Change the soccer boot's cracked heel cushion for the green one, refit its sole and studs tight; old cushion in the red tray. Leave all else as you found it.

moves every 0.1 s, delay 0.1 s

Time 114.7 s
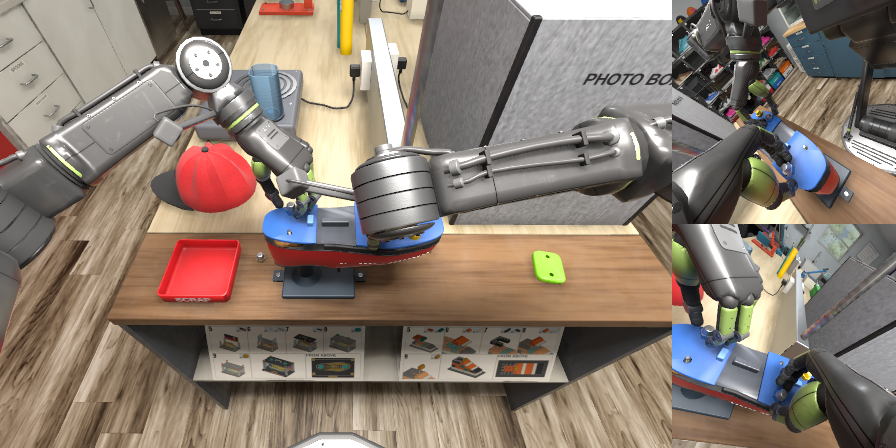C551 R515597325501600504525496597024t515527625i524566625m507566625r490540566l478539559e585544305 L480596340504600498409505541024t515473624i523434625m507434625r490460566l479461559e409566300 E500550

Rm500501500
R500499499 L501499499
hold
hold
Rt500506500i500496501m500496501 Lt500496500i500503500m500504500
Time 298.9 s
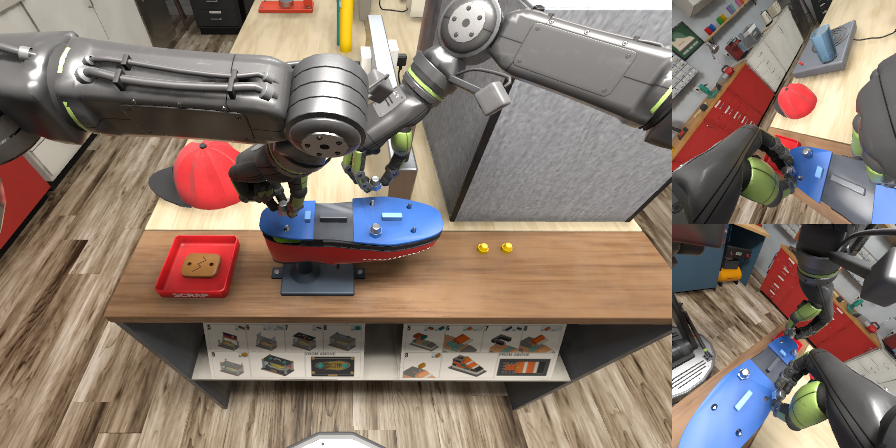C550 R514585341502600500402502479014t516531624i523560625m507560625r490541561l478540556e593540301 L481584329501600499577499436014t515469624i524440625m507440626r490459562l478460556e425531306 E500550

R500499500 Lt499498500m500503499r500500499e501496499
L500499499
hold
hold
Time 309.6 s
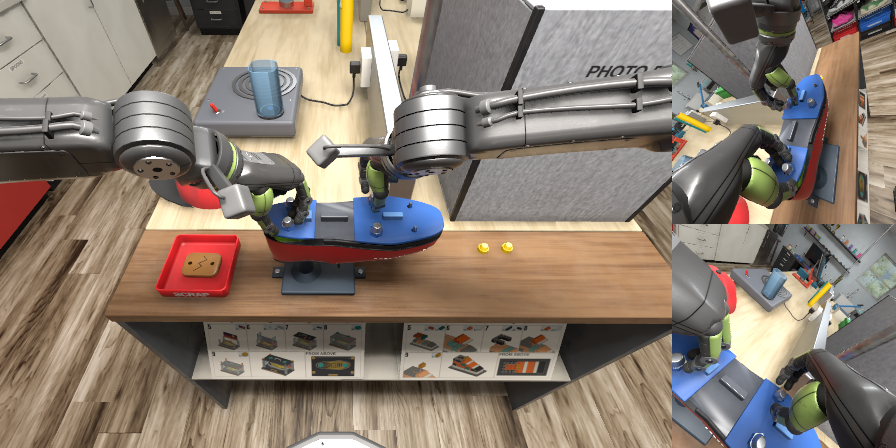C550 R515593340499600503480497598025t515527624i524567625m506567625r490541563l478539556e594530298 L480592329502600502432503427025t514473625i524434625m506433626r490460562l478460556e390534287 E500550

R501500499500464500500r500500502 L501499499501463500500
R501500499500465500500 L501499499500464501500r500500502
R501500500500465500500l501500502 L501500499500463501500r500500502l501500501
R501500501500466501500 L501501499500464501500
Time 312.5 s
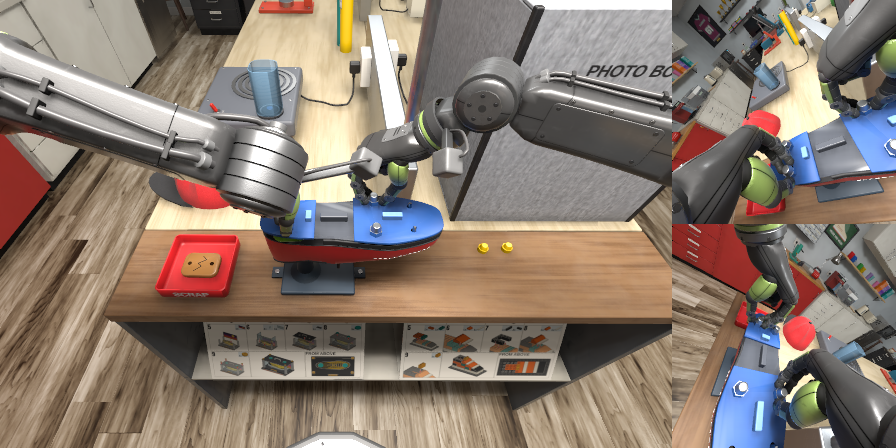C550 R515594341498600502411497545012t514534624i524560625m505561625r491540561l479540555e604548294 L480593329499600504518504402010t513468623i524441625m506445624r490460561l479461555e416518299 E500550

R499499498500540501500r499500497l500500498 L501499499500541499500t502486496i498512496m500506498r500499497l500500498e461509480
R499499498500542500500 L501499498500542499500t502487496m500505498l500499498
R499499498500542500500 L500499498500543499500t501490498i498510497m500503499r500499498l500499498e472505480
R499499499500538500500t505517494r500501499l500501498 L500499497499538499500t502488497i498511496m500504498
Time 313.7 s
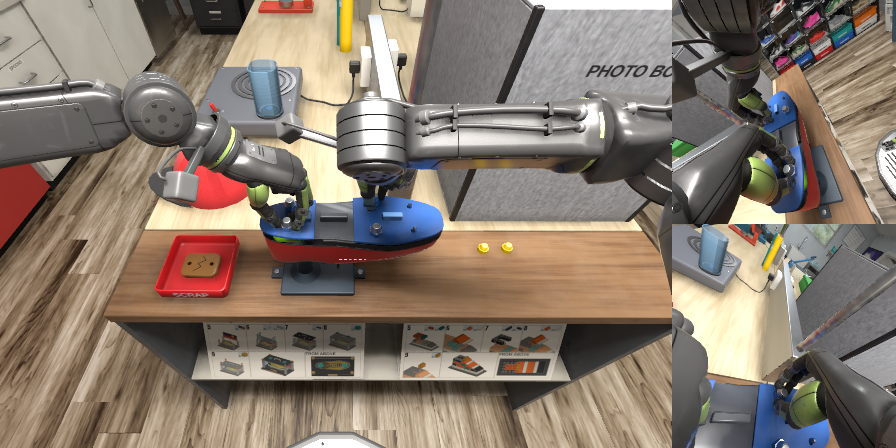C550 R514594340500600504542497591011t513534624i524560625m505561625r490543556l478542550e581544307 L481593330504600501402504482009t513468624i526442626m507446625r490457556l478458551e391538288 E500550

L499499497499505500500
hold
hold
Rt503510498i499495499m500495498e500494499 L498499497499499501500t501491498i497509497m499504498
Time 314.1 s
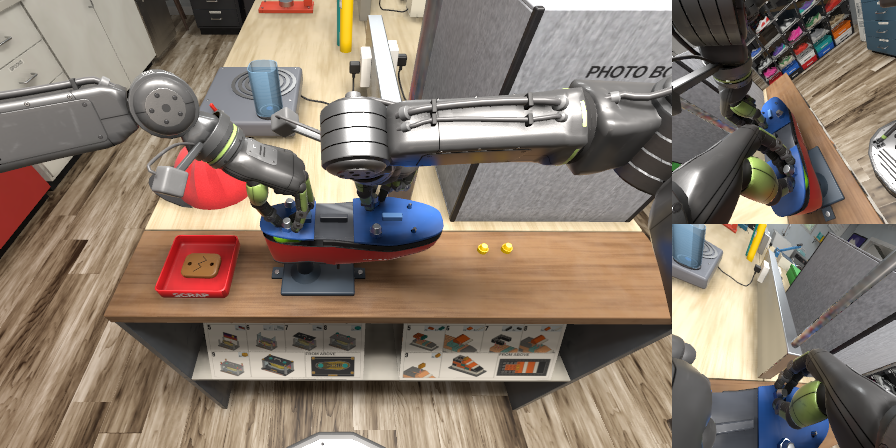C550 R514594340502600504549496587011t514534624i524560625m505561625r490543556l478542550e577542308 L481593330505600501401505491008t513467624i526442626m507446625r490457556l478458551e391543290 E500550

R500499499500498500500t500502500i500499500m500499500 L498499497499497501500t500499500i499502500m500501500
R500498499500493500500t500498500i500502500m500502500 L499498497499492501500t500502500i500498500m500498500
R500497499500487500500t500496500i500504500m500504500 L499497497499487501500t500504500i500497500m500497500e497490496
R501497499500478500500t500496499i500504499m500504499 L499497497499478501500t501508500i500491499m500490499r500501501l500501501e496481493
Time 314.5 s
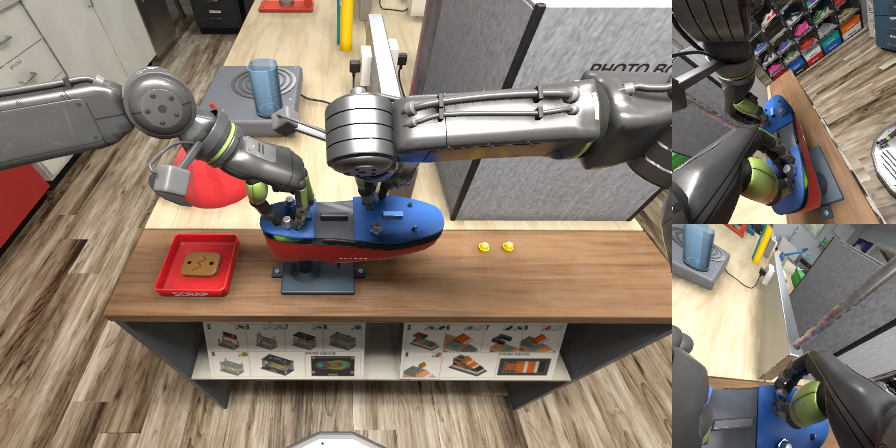C550 R515593340501600503542496590015t514532624i524562626m505563626r490543556l478542550e579539307 L481592330504600502402504483013t512469624i526439627m507443626r490457556l478458551e391542289 E500550

R501497498500471500500i500503500 L500497497499470500500t502506500i499492499m500489499r500500503l500500503
R502497498500467500500t501498500i500502500r500498504l500499503e531500486 L501497497499466500500t502501500i498494498m500491499r500501504l500501503
R502497499500466500500m501501500 L501498497499465501500i498500499m500497500r500503505l501502506e503489500
R502498500500465500500t501499501i500501500r500498507l501498506 L501499498500464501500t501498500i499502500m500501500r500502506e504505506
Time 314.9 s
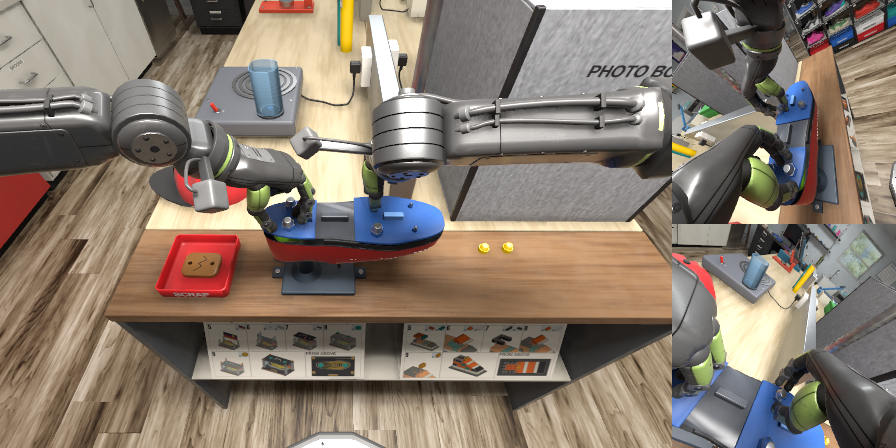C550 R515593340500600504506496600022t514529624i524565625m505566625r490543556l478542551e590539303 L480592329504600502415504448028t514475624i525431625m507432625r490457559l478459553e389534286 E500550

R501499500500464501500r500500504l500499503 L501499500500463501500l500500503e509509512
R501500500500463501500r500500504 L501499500500462500500r500499503l500500502
R502500499500463500500l500500502 L502499500501461500500r500500502
R502500499500462500500r500500502 L502500499501460501500
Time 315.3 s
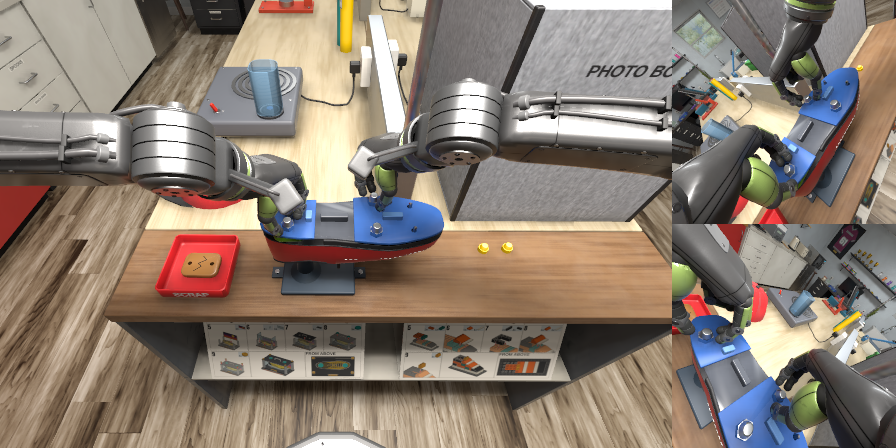C550 R515593340498600503448497586024t515528625i524566625m506566625r490541563l478540556e601541296 L480592329502600503461504408024t515473624i524433625m507433625r490459565l478461559e393535290 E500550

R501500500500461500500 L501500499500460501500m499500500
R500500501501462500500r500499501l500500502 L500501499499460501500e540491522
R500500500501462500500r500499501e497519504 L500501500499461501500
R499500499500460500500l501500501e488533509 L501501499500460501500e543490517
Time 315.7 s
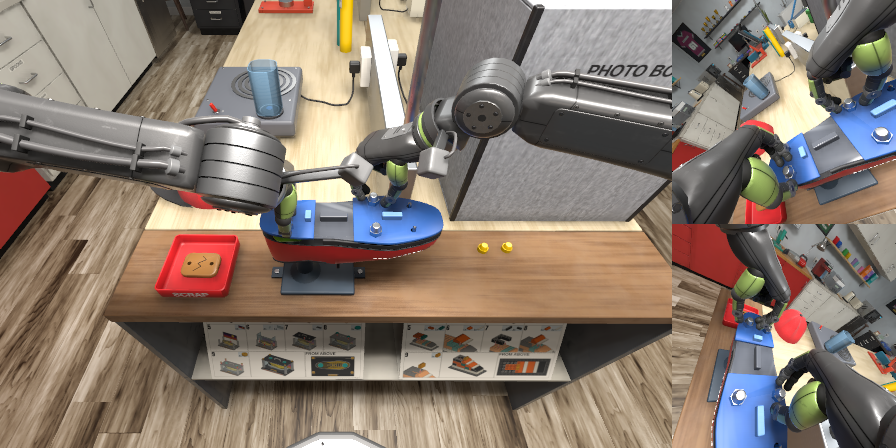C550 R515593341497600502411497545024t515528625i524566625m506566625r490541565l478540559e605544294 L481592329500600504519504402024t515473624i524433625m506434625r490460566l478461559e408533300 E500550

R500501499500455500500r500500501l501499501e478535515 L501501498500455501500e550478512
R500502499500454500500 L500501499500453501500e553465504
R499500499500469501500t500499500 L500499500500468501500e535474500
R499500499500487500500 L500499499500487500500
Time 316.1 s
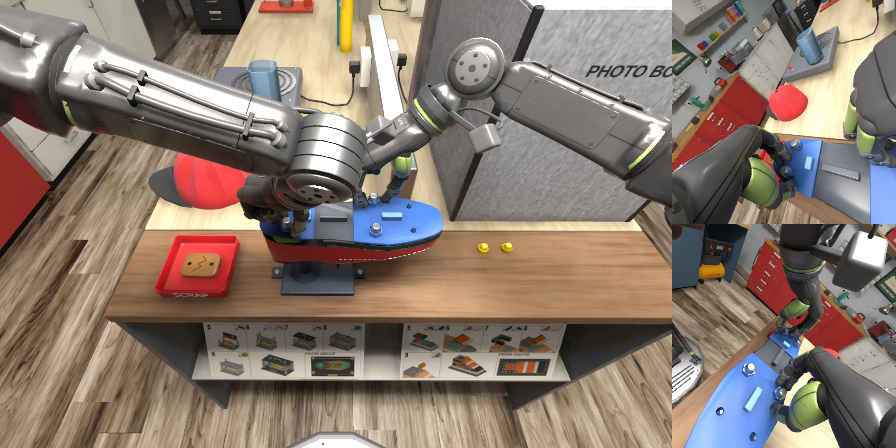C550 R515594341496600499401496484023t515528625i524566625m506566625r490540566l479539560e597556299 L481593329497600503573504432024t514473624i524433625m506434625r490460566l478461559e427523305 E500550

L498499499500497500500
L498499499
hold
Rt499499500
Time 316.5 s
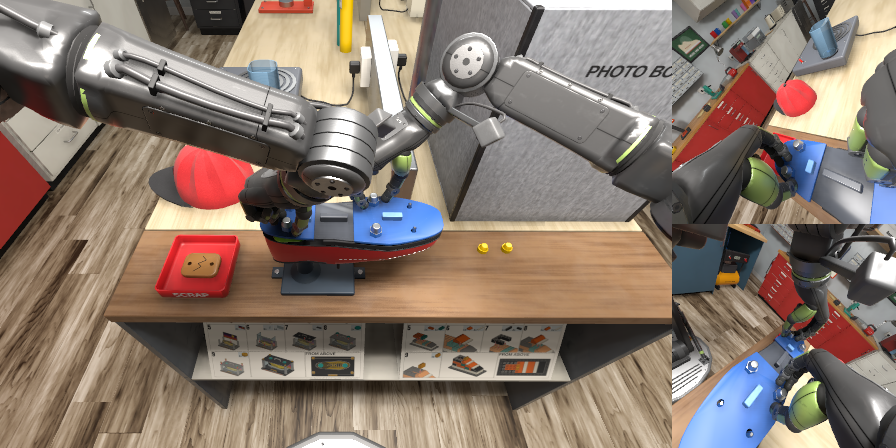C550 R515594341496600499402496478024t516528624i524566625m506566625r490540566l479539560e595557301 L481593329497600502577504436024t515473624i524433625m506434625r490460566l478461559e431521305 E500550

Rt499505500i500495500m500496500 Lt500495500i500505500m500505500
hold
R499500499501501500500t499505500i500495500m500496500 L499500498500501500500t500495500i500505500m500505500
R499500498500502500500t500505500i500495500m500496500 L499500498500502500500t501500500i500506500m500505500
R499500498500502500500t500505500i499500500m500496500 L498500498500502500500t500501500m500502500
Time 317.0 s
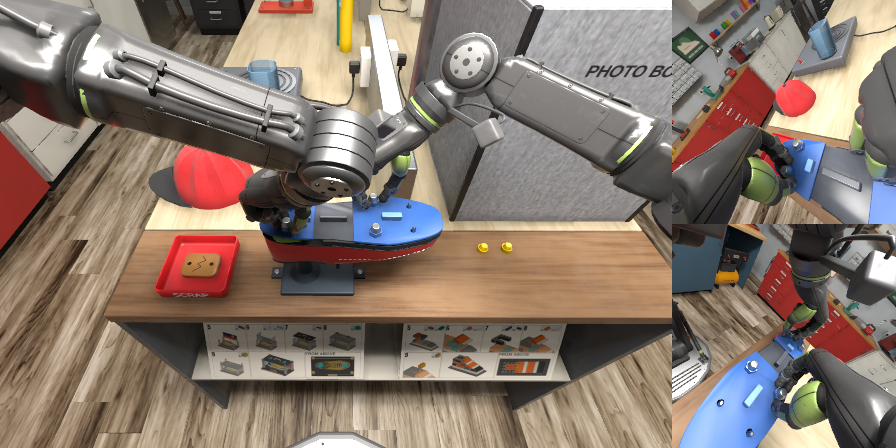C550 R515594341496600499402496479016t515532625i524562626m506563625r490540566l479539560e595556300 L481593329497600502576504436015t515469625i524439626m506438625r490460566l478461559e431521305 E500550

R499500499500503500500t500501500i499499500m501500500 L498500498500502499500m500500499
R499500499500504500500t501508498i499496499m500498499r500500499l500500499 L499500498500504499500t500492498i499502499m500503499
R499500498500507500500t502514495i499492497m500495497r500500497l500500497 L500500498500507500500t500485496i499505498m500506498r500500497l501500498
R499500498500512500500t502518493i499490496m499492496l501500497 L499500498500512500500t501481494i498508497m500508497
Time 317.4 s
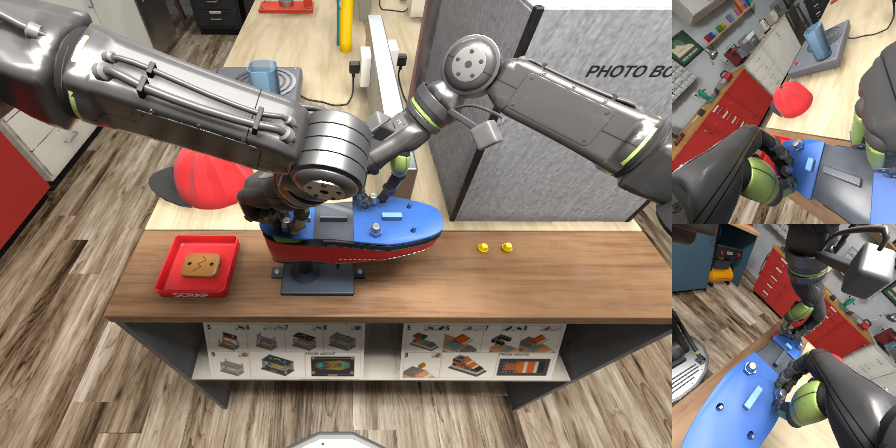C550 R515594341496600499401496484013t515533625i524561626m507562625r490540566l479539559e595556300 L481593329498600502573503432013t516468624i524440626m506440625r490460566l478461559e430521304 E500550

R500500499501524500500i499492497m499493497r500500497e516493490 L498499498500525500500m500508496r500500497l501499497e481496493
R499500499501536500500t503517494i498491497m499492497r500500497l501501497 L498499498500537500500t500484495i498510497m500509496r500500497
R499499498500541500500 L498499498500542499500l501500498
R499499498500541501500i498490497r500500497l500500498e512484491 L498500499500542499500r500500497l500500498e457503484
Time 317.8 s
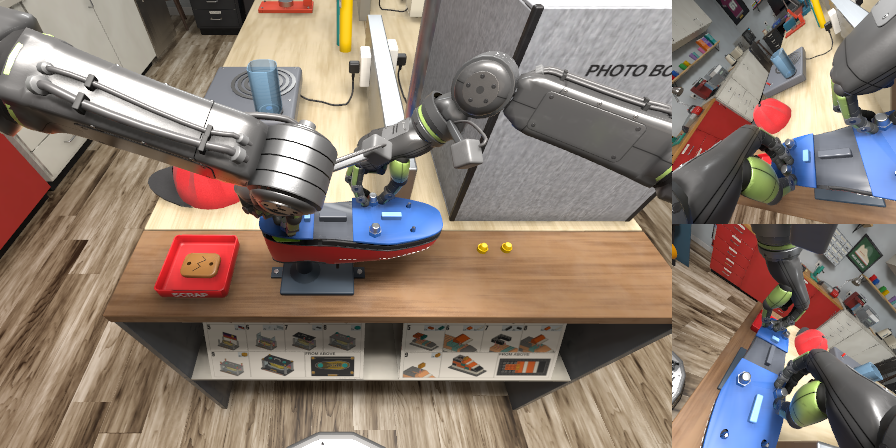C550 R515594341497600501402497517010t514535624i524560625m506561624r491540562l479539556e602553296 L481593329498600503546504411012t517467624i524440626m507440625r490460562l479460556e421520302 E500550

R498499499500540501500r499500497l500500498e506479495 L498500499500541499500
R499499498500539500500 L498500499500540499500t499484494r500499497l500500498
R498499498500541500500t504516495r500501497l500501498 L498500499500542499500e460512479
R498499499500543500500 L498500499500544499500m499509496r500499498l500499498e466506478
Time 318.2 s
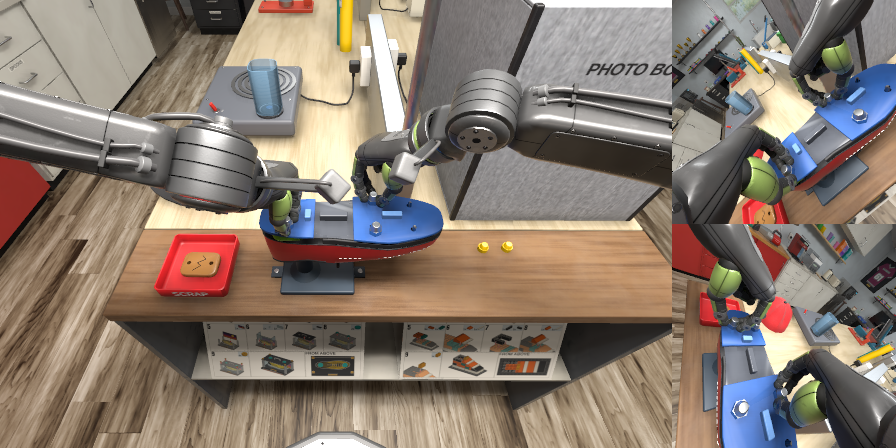C550 R515594340498600503434497575010t514535624i525560625m505560625r490540559l479540553e605546294 L481592329501600504479504402011t517467624i524441626m507440625r490459559l479460553e404522294 E500550

R499499499500540500500 L498500499500540499500
R499499499500534500500r499501499l500501499 L498500499500534499500t499484495r499499498e486500487
R499499499500531500500 L498500499500531499500
R499499499500530500500 L499500499500530499500r500499499l500499499
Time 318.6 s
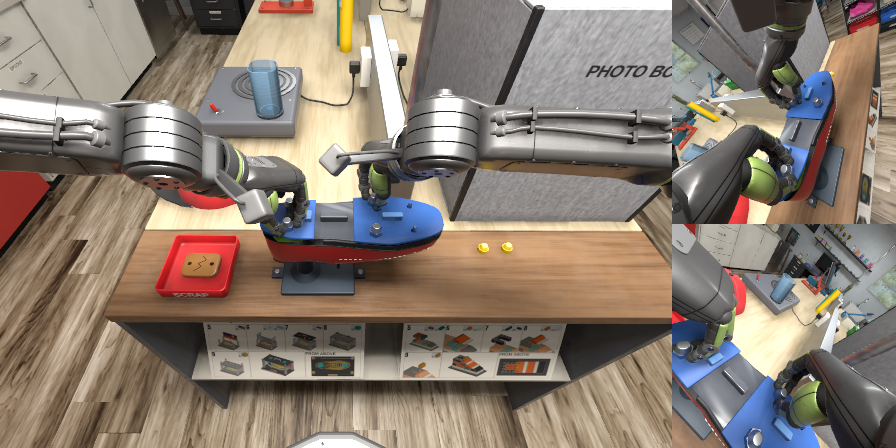C550 R515594340499600504483496598010t514535624i525559625m505560624r490542557l478541552e597544299 L481593329502600503430504429011t516467624i524441626m506440625r490458557l478459552e394524286 E500550

R499499499500529500500r500502499l500501499 L499499500500530499500e492520501
R499499499500530500500 L499499500500530499500e491535505
R499500499500531499500 L499499500500531499500e497543510
R499500499500529499500e470491510 L500499500500531500500e503541513
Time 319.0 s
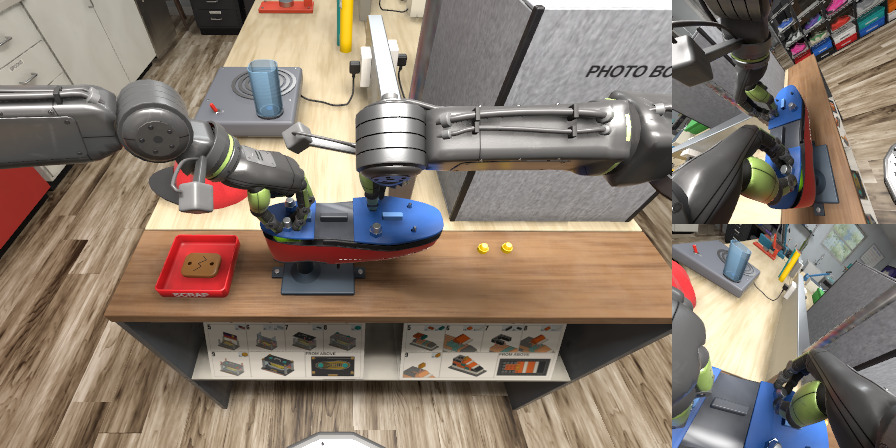C550 R515594340500600504527496596010t514535624i525559625m505560624r490543556l478542551e586543305 L481593329504600502406504466011t516467624i524441626m506440625r490458556l478458551e390531286 E500550

R500499499500520500500t505517495i497490497 L500499500500521500500
Re491494502
hold
L500499499500500500500
